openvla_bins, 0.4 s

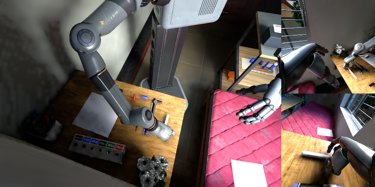R 117 186 754, 10 27 96, 81 54 -24, 12, tips 17 26 107, 26 66 109, 6 44 75, -13 40 67. L 365 35 541, -62 34 71, 34 -71 62, 96, tips 17 13 122, 29 -106 123, 6 -107 125, -18 -107 121. Base. Camera 754, -1 -51 -86

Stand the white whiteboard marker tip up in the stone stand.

128 132 136 128 128 128 13 128 132 128 128 123 128 128 128 128 128 128 128 128 128 128 128 128 128 255 128 128 128 128 128 128 128 128 128 128 128 128 128 128 128
